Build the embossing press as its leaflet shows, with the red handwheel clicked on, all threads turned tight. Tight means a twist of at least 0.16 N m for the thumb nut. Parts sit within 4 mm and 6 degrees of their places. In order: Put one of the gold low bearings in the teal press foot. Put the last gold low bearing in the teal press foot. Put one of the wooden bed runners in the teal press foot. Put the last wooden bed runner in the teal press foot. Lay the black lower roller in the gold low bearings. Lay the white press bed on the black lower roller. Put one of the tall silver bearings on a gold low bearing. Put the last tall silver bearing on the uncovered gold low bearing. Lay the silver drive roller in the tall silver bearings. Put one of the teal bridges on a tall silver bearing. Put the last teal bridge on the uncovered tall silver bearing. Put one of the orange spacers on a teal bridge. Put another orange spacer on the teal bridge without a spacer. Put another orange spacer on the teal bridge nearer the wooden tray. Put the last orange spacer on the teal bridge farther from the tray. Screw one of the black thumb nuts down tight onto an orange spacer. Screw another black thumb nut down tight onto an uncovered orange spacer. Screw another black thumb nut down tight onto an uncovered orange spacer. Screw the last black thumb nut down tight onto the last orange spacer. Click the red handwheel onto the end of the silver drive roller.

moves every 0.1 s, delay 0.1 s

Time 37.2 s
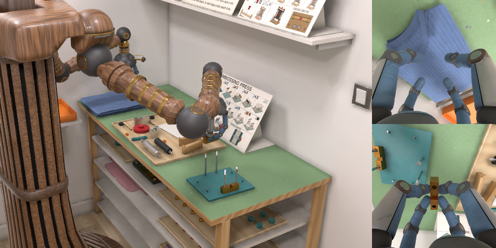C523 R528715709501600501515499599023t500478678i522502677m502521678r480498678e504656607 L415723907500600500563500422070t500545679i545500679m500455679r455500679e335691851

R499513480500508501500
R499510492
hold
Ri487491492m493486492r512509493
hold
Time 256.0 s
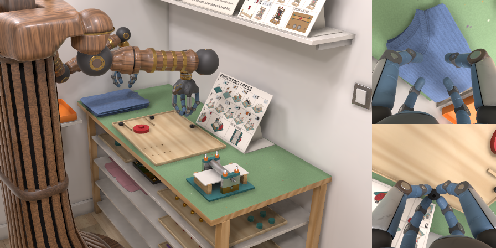C523 R503730811500600501470499595022t500479678i521500678m500521678r479500678e520635714 L415724907500600500563500422070t500545679i545500679m500455679r455500679e335691850

R519493443499480500500e515493452
R519493443499479500500e512492452
R519493443499479501500e510489449
R519493443499480501500e507489448
R520492443499480500500e504489448
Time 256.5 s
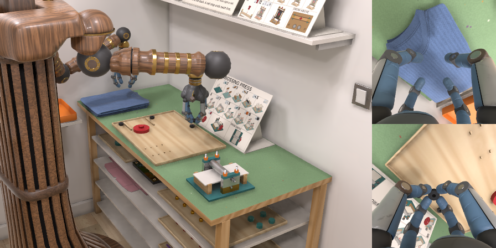C523 R513726780500600501436499576022t500479678i521500678m500521678r479500678e529629683 L415724907500600500563500422070t500545679i545500679m500455679r455500679e335692851

R519492444499480500500e501489450 Le501496501
R519493444499480500500e498489450
R519493444499480500500e495489450 Le502496500
R518493443499480501500e492491450
R519492444499480500500e490488452
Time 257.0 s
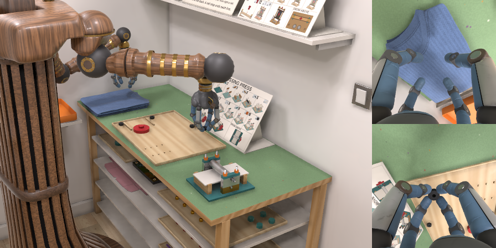C523 R524722750500600501411500546022t500479678i521500678m500521678r479500678e528622652 L415723907500600500563500422070t500545679i545500679m500455679r455500679e335692851

R518495444499480500500e487489453 Le502501501
R519494445500480500500e484488454
R518495444499480500500e482489456
R518495444499480500500e480490457
R518496444500480500500e478492459
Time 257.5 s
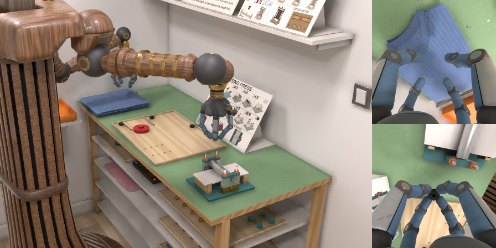C523 R535719718500600500400500508022t500479678i521500678m500521678r479500678e520615623 L415723907500600500563500422070t500545679i545500679m500455679r455500679e335691851

R518497444499480500500e478493463
R518498445499480500500e477493465
R519498445500480500500e476493468
R518498445499480500500t500504498r505498497e476493470
R517499447499481500500e477497473
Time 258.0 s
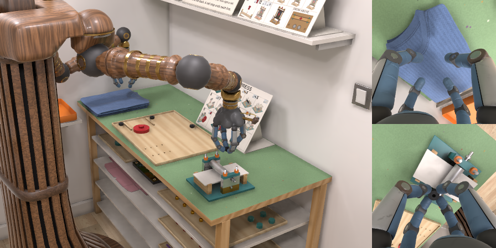C523 R546718687500600500405500469022t500479678i521500678m500521678r479500678e505610600 L415724907500600500563500422070t500545679i545500679m500455679r455500679e335691851

R516501451500483500500e480499478
R511508466500488500500
R505513482499493499500
R501510494499497499500
hold
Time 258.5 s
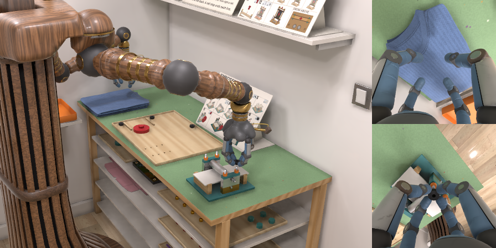C523 R552722668500600500415500447022t500479678i521500678m500521678r479499678e496611590 L415723907500600500563500422070t500545679i545500679m500455679r455500679e335691851

hold
R498498500m500495498r506500498
hold
hold
hold
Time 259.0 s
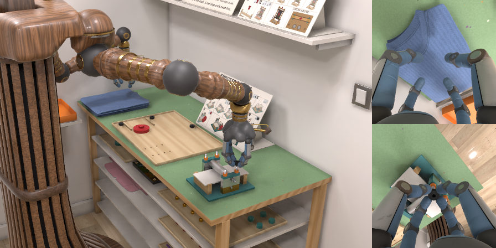C523 R552722668500600500415500447022t500479678i521500678m500521678r479500678e496611590 L415723907500600500563500422070t500545679i545500679m500455679r455500679e335691851

R499500501
hold
hold
R498498500
hold
R499501500t500507497i490500496m499491495r510499495
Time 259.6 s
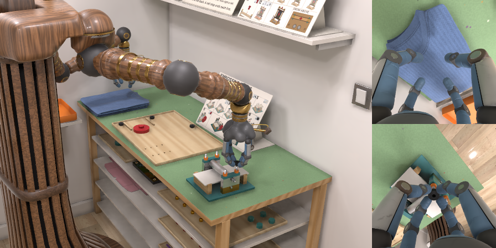C523 R552722668500600500415500447022t500479678i521500678m500521678r479500678e496611590 L415723907500600500563500422070t500545679i545500679m500455679r455500679e335691851

R499504500t500508496i489500494m499489494r512499494
R499506500
R499506500i489500494
R499504500
hold
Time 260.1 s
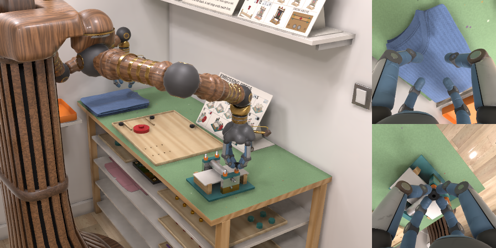C523 R552725668500600500415500447021t500480678i520499678m500520678r480500678e496613590 L415723907500600500563500422070t500545679i545500679m500455679r455500679e335691851

hold
hold
R498502500
R498504500
R499504500500503500500
R499503500500509500500
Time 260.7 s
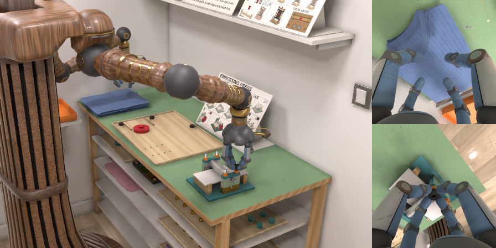C523 R552726669500600500415500447021t500480678i520499678m500520678r480499678e497614590 L415723907500600500563500422070t500545679i545500679m500455679r455500679e335691851

R498501500500521500500e503502503
R498500500500532500500
R498500500500540500500e502504502
R498500500500545500500
R498500500500547500500e502505502
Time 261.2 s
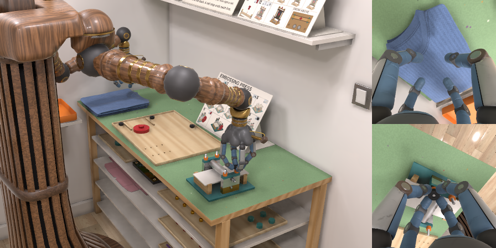C523 R552727669500600500400500492021t500479678i520499678m500520677r480500678e497616590 L415724907500600500563500422070t500545679i545500679m500455679r455500679e335691851

R498500499500547500500
R498500499500547500500e502505502
R498500499500547501500
R498500499500547501500e502506502
R498500500500547500500t500508496i489502495m499491496r511498494
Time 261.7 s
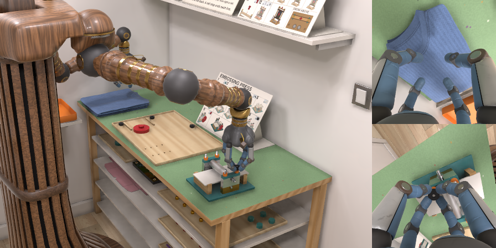C523 R552727669500600500432500573021t500479678i520499678m500520677r480500678e496618589 L415723907500600500563500422070t500545679i545500679m500455679r455500679e335691851

R498500500500547500500
R498500499500547500500e501506500
R498500499500547500500
R498500500500547500500e501506501
R498500500500547501500
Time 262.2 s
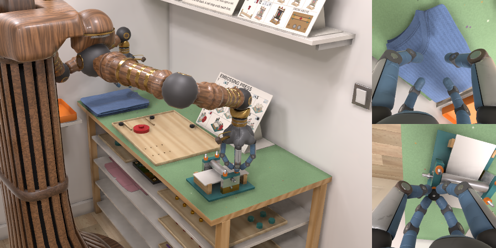C523 R552727669500600500517500599021t500480678i520500678m500520678r480500678e495621588 L415723907500600500563500422070t500545679i545500679m500455679r455500679e335691851

R498500500500547501500e501507501
R498500500500547500500
R498500500500547500500e500507500
R498500500500547500500
R498500500500547500500
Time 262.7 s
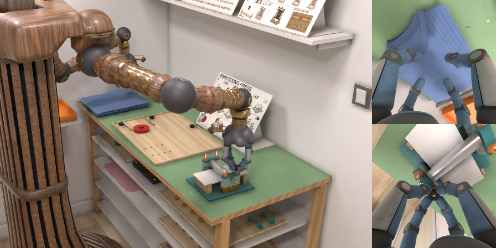C523 R552727669500600500588500547021t500480678i520500678m500520678r480500678e494624588 L415724907500600500563500422070t500545679i545500679m500455679r455500679e335691851

R498500500500547500500e500510501
R498500500500547500500
R498500500500547500500m500489494e501508502
R498500500500547500500
R498500500500547500500e500509501
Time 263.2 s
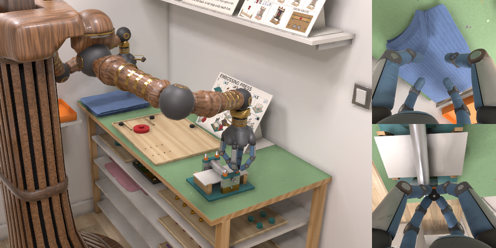C523 R552727669500600500591500459021t500480678i520500678m500520678r480500678e493629587 L415723907500600500563500422070t500545679i545500679m500455679r455500679e335691851

R498500500500547500500
R498500500500547500500e499512501
R498500500500547500500
R498500500500547500500e499512501
R498500500500537500500
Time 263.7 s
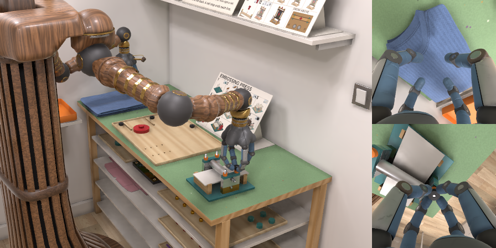C523 R552727669500600500523500403020t500480678i520500678m500520678r480500678e491635586 L415723907500600500563500422070t500545679i545500679m500455679r455500679e335691851

R498500500500518500500m498490495
hold
hold
R498500500500498500500t500506497i491501495m498492496r509498496
R498500500500495500500t500502499i496501499m499497499r503499499
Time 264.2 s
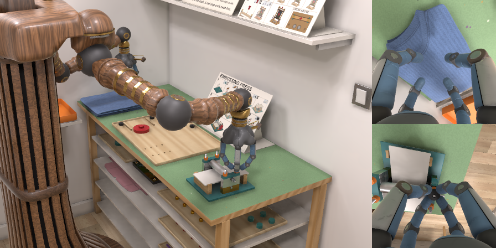C523 R552727669500600500489500401020t500480678i521499678m500520678r480500677e491637586 L415723907500600500563500422070t500545679i545500679m500455679r455500679e335691851

R498500500500489500500t500499500i501500500m500501500r499500500e504496503
R498500500500482500500t500499500
R498500500500470500500t500498500i502499500m500502500r498500500
R499500500500458500500r498500500e505491503
R499499500500454500500
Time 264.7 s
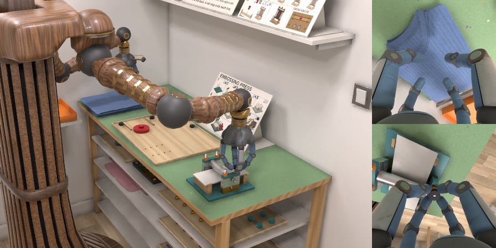C523 R552728669500600500518500402025t500478678i523500679m500522678r479500678e491635586 L415724907500600500563500422070t500545679i545500679m500455679r455500679e335691851

R499499500500454500500i500500499m501501499e506490504
R499499500500454500500
R499498499500454500500m501500500e505489503
R499499499500454500500
R499499500500454500500e504492503
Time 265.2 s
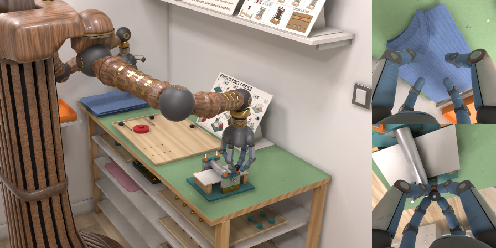C523 R552728669500600500589500453027t500477678i524500678m500524678r477500678e493629587 L415724907500600500563500422070t500545679i545500679m500455679r455500679e335691851

R499499500500454500500t500499500i501500500r499500500
R499499500500454500500t500498500m499501500r498500500e504492503
R499499500500454500500t500498501i502500501r498500501
R499498499500454500500m499501501
R499499500500454500500r499500501e504492503
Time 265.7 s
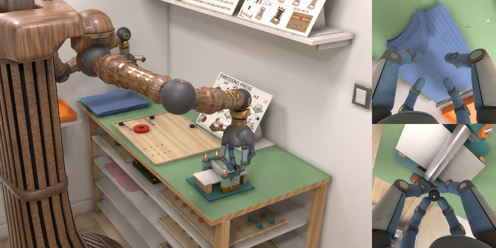C523 R552728669500600500595500532029t500476678i524500678m500524678r476500678e494625588 L415724907500600500563500422070t500545679i545500679m500455679r455500679e335691851

R499499500500455500500m500501500 Le501499501
R499498500500455500500t500499500
R499499500500454500500m500501500
R498501500500454500500
R499499500500454500500e504494504
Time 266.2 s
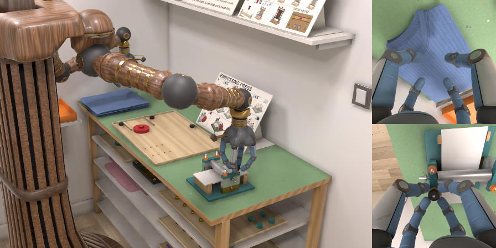C523 R552728669500600500525500597032t500474679i525500679m500525678r475500679e495621588 L415724907500600500563500422070t500545679i545500679m500455679r455500679e335691851

R499499499500454500500
R499498500500454500500e504495504
R499498500500454500500
R499499499500454499500e502495502
R499500499500455499500
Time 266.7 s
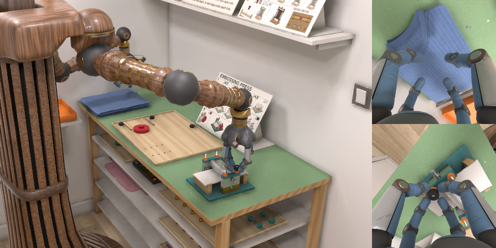C523 R552727669499600500440500580032t500474679i525500679m500526679r475500679e496618589 L415723907500600500563500422070t500545679i545500679m500455679r455500679e335690851

R499499500500455500500e503497503
R498498500500454500500
R499499500500454500500e503496503
R499499500500454500500
R499499500500454500500e503496503
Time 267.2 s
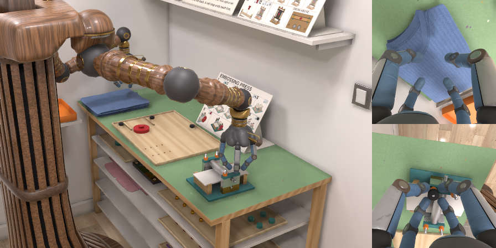C523 R552728669500600500400500503032t500474679i525500679m500526679r475500679e497616590 L415723907500600500563500422070t500545679i545500679m500455679r455500679e335691851

R499499500501454500500
R499499500501459500500e502497502
R499499500500476500500
hold
hold
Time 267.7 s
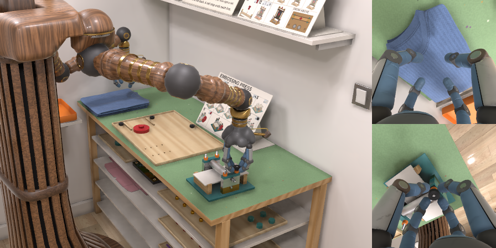C523 R552728669500600500425500434032t500474679i525500679m500526679r475500679e497614591 L415723907500600500563500422070t500545679i545500679m500455679r455500679e335691851

hold
R498499499500502500500t500504500i497500500m500497500r504500500
R498499499500505500500t500505500i495500500m500495500r505500500
R499499500500510499500t500505500m500495500r506500500
R499499500500517499500i495500500m500495500r506500500
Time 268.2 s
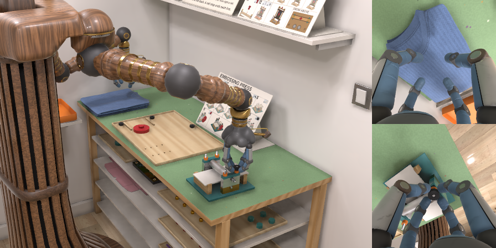C523 R552728668499600500423500436027t500477679i523500679m500524679r477500679e497614591 L415723907500600500563500422070t500545679i545500679m500455679r455500679e335691851

R499499500500530500500t500500499i499500500m500495500r506500500e502503502
R499499500500541500500m500494499r501500499
R499500500500545500500t500505498i494501497m500496497r506500496e502504502
R499500499500546500500t500509497i489501495m500492495r511499494
R499499499500546500500t500511495i485501492m500488493r516499492
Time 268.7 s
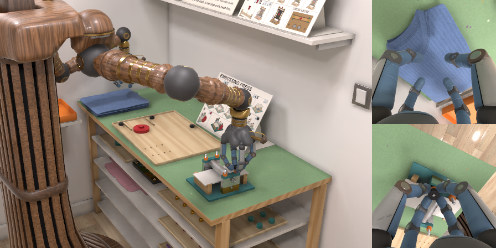C523 R552728669500600500400500493022t500478679i522499679m500519679r480500680e497615590 L415724907500600500563500422070t500545679i545500679m500455679r455500679e335691851

R499499500500546500500m500487493e502505502
R498499499500546500500
R498499499500546500500e502504502
R498499500500546500500
R498499500500546500500
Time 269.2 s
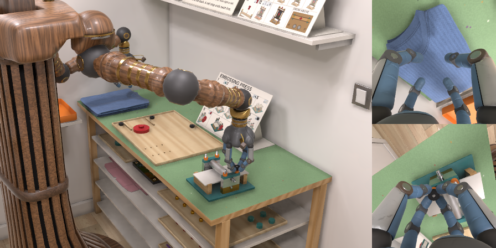C523 R552728669500600500433500574020t500480679i520500679m500519679r481500680e496618589 L415723907500600500563500422070t500545679i545500679m500455679r455500679e335691851

R498499499500546501500e502505502
R498499499500546501500
R498499500500546500500
R498499500500546500500e501506501
R498499500500546500500
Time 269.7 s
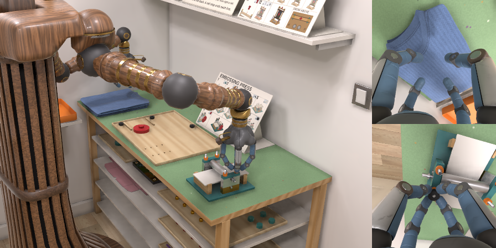C523 R552728669500600500516500599020t500480678i520500679m499520679r481500680e495621588 L415724907500600500563500422070t500545679i545500679m500455679r455500679e335691851

R498499500500546501500e501507501
R498499500500546501500
R498499500500546500500e500507500
R497499500500546500500
R497499500500546500500e501508502
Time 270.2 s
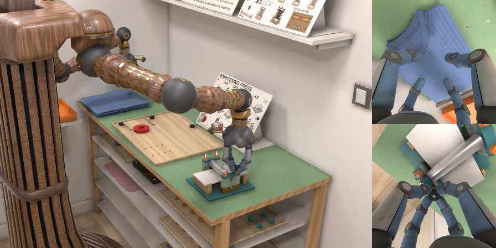C523 R553728669500600500587500549020t500480678i520500679m500520679r481501679e494624588 L415724907500600500563500422070t500545679i545500679m500455679r455500679e335691851

R498499500500546500500t500508496i487498493r516499491
R498499500500546500500e501509502
R498499500500546500500e500507500
R498499501500546500500
R498499501500546500500e500510501
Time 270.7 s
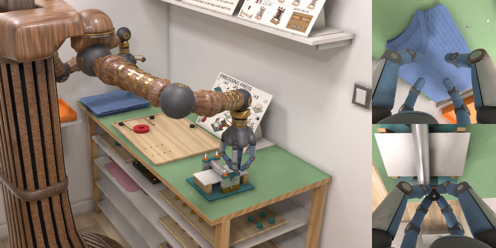C523 R552728668500600500593500462020t500480678i521499679m500520679r481501679e493629587 L415724907500600500563500422070t500545679i545500679m500455679r455500679e335691851

R498499500501546500500i486500493m499486492r515498492
R498499500501546500500e499511501
R498499501500546500500
R498499501500546500500e501510503
R498499501500541500500
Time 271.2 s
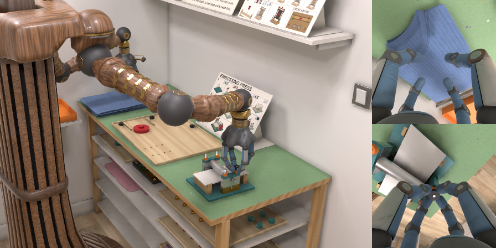C523 R552728668500600500528500404020t500480679i521499679m500519678r481501679e492634586 L415723907500600500563500422070t500545679i545500679m500455679r455500679e335691851

R499499500500524500500
hold
hold
Rt500508496m499487493r514498492
R499499501500498500500t500504498i493500497m500494497r507499496
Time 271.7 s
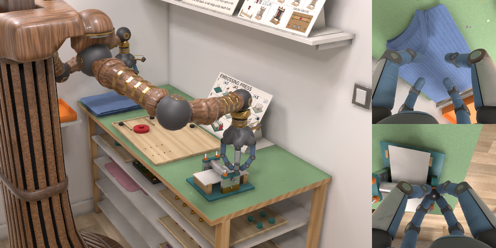C523 R552728668500600501489501401020t500480679i521499679m500519678r481500679e491637586 L415724907500600500563500422070t500545679i545500679m500455679r455500679e335691851

R499499501500495500500t500499500i500500501m501500500r500501500
R498499500500490500500i501500500m500501500r499500500
R498499500500483500500t500498500i502499500m500501500r499500500e504493502
R499499500500470500500t500498500i502499499m500502500r498500500
R499499500500459500500t500497500i503499500m500503500r497500500e505491503
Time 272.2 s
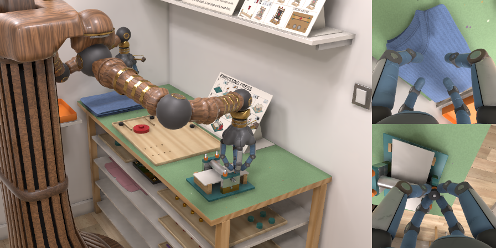C523 R552728669500600500505500400024t500478679i523500680m500521679r480500679e491636586 L415724907500600500563500422070t500545679i545500679m500455679r455500679e335691851

R499499500500455500500i503500499m501504499r497500500
R499499500500454499500e505489503
R499499500500454499500m500501500
R499498499500454500500r497500500
R499499500500454501500t500499500e504493503
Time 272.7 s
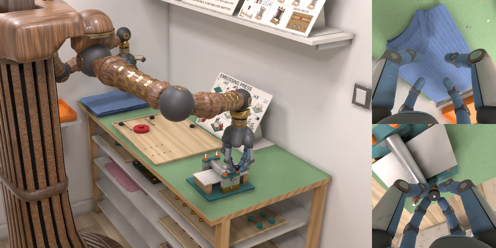C523 R552728669500600500579500438031t500475679i526500678m500525678r476500679e493630587 L415724907500600500563500422070t500545679i545500679m500455679r455500679e335691851

R499499500500454500500e506490505
R499499499500454500500m500501500
R499499500501454500500e503493502
R499499500501454500500
R499499500500454500500
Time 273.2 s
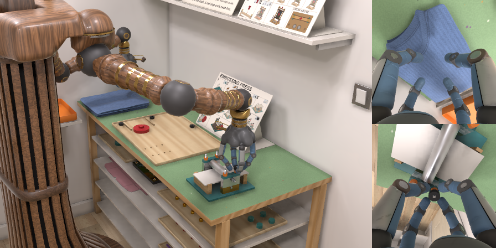C523 R552728669500600500597500524032t500474679i526500678m500526679r474500679e494625587 L415724907500600500563500422070t500545679i545500679m500455679r455500679e335691851

R499499500500454500500e504493503
R499499500500454500500 Le502499500
R499498500500454500500
R499498500500455500500
R498500499500455500500e503497502
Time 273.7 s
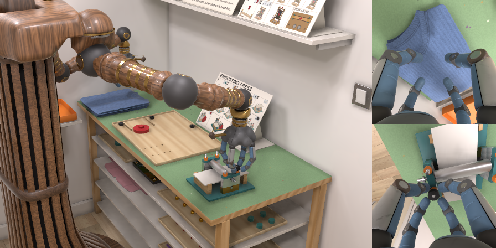C523 R552728669500600500542500591032t500474679i526500678m500526679r474500679e495621588 L415723907500600500563500422070t500545679i545500679m500455679r455500679e335691851

R499499499500454499500
R499499500500454499500e503494503
R499499500500454500500
R499498500500454500500e504494504
R499499500500454500500
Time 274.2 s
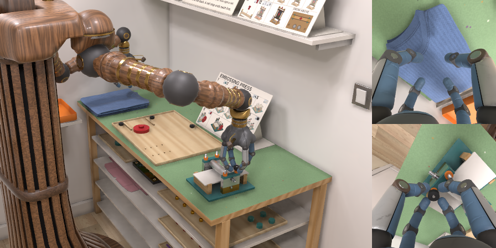C523 R552728669500600500455500589032t500474679i526500678m500526679r474500679e496619589 L415724907500600500563500422070t500545679i545500679m500455679r455500679e335691851

R498499500500454500500
R498500500500455500500e503497503
R499499499500455499500
R499498500500454500500e503495503
R499498500501454500500
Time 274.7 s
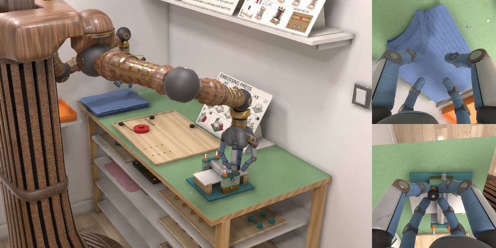C523 R552728669500600500402500521032t500474679i526500678m500526679r474500679e497616590 L415724907500600500563500422070t500545679i545500679m500455679r455500679e335691851

R499499500501454500500e502497502
R499499500500454500500
R499499500500459499500
R499500500500476499500e501498501
R499499499500493500500
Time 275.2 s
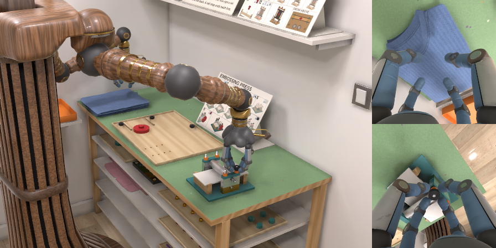C523 R552728669500600500421500439032t500474679i526500678m500526679r474500679e497615590 L415724907500600500563500422070t500545679i545500679m500455679r455500679e335691851

hold
hold
R499499500500502500500t500503500i498500500m500497500r505500499
R499499500500505500500t500505500i496500500m500495500r506500499
R498499500500510500500t500505500
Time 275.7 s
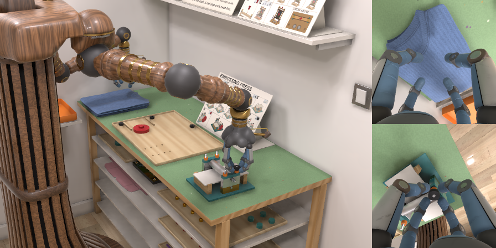C523 R552728669500600500424500434031t500475679i526500678m500526679r475500679e497614591 L415723907500600500563500422070t500545679i545500679m500455679r455500679e335691851

R498499500500518500500t500505500i496500500m500495500r505500500
R499499500500530500500t500501500i496500500m500495500r504500500e502502502
R499500499500541500500t500500499i500501500m500499500r505500500
R499500499500545500500t500505497i496501497m500495497r504499497
R499500499500546500500t500509496i491501495m500491495r509500495e502504502
